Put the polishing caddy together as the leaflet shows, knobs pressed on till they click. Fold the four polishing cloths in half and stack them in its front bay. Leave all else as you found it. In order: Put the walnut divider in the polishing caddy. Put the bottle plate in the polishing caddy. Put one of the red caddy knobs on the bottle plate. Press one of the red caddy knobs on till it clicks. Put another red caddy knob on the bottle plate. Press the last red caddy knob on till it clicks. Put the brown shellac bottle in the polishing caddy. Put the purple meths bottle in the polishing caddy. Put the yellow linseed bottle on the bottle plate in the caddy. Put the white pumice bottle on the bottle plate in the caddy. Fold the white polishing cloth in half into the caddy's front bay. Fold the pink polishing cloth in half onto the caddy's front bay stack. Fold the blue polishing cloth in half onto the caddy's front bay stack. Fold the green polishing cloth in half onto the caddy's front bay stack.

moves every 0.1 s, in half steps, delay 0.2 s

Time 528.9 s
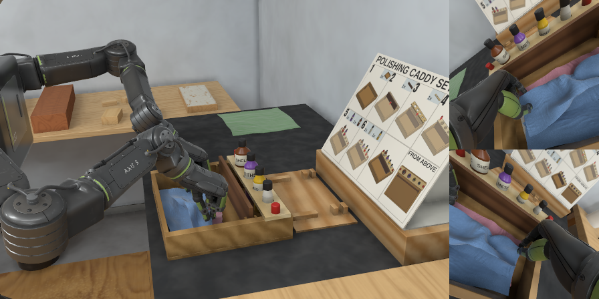C522 R485631480500600506597499525000t516539626i518552626m506545562r490543556l478542551e425588403 L474637526503599488403500475012t515472624i515433625m506456574r490460566l478461560e421564594

Li500504500
Lt500497500i500505500
Lt500497500i501505500
Lt500496500i501506500
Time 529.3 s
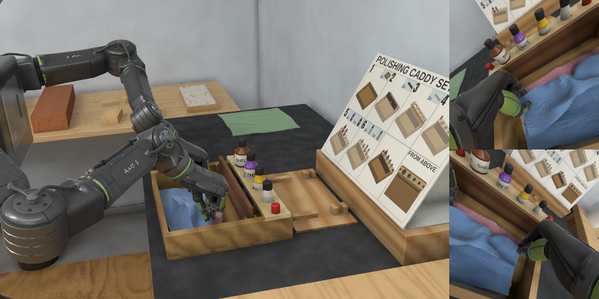C522 R485631480500600506597499525000t516539626i518552626m506545562r490543556l478542551e425588403 L474637526503599488403500476005t515468624i515438626m506456574r490460566l478461560e421564594

Li501506500
Lt500496500i500506500
Lt500496500i501506499
Lt500496500i501506499
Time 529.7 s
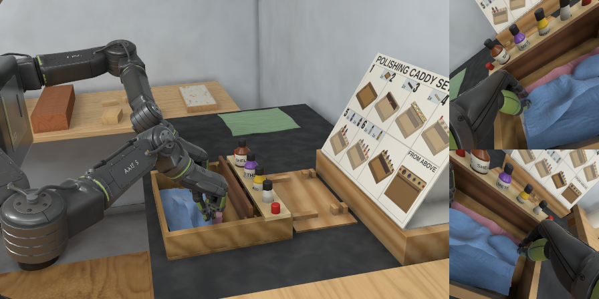C522 R485631480500600506597499525000t516539626i518552626m506545562r490543556l478542551e425588403 L474637526503599488403500476000t515464624i516445626m506456574r490460566l478461560e421564594

Lt500496500i501506499
Lt500495500
Lt500493499i501506498
Lt500495499i500505499
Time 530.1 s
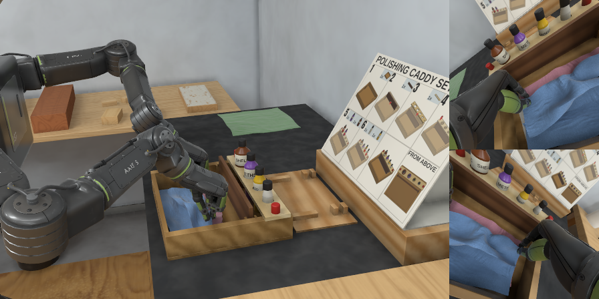C522 R485631480500600506597499525000t516539626i518552626m506545562r490543556l478542551e425588403 L474637526503599488403500476000t515462625i517447626m506456574r490460566l478461560e421564594

Lt501491497i502510497m500500498r500500499l501500498
Lt501487495i502514495m500500497r500500497l501500497
Lt501485495i502514495m500500497
L499498503m500500497r500500497l501500497
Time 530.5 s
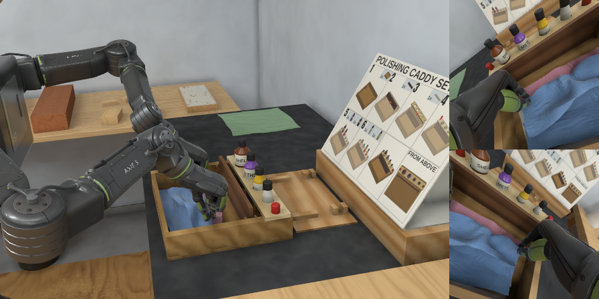C522 R485631480500600506597499525000t516539626i518552626m506545562r490543556l478542551e425588403 L474637526503599488403500476000t515462625i517447626m506456573r490460565l479461558e421564594

Lm500500497r500500497
L501500502m500500497l500500498
Lm500500497r499500497l500500498
Lm500500497l500500498
Lm500500497r500499497l500499498
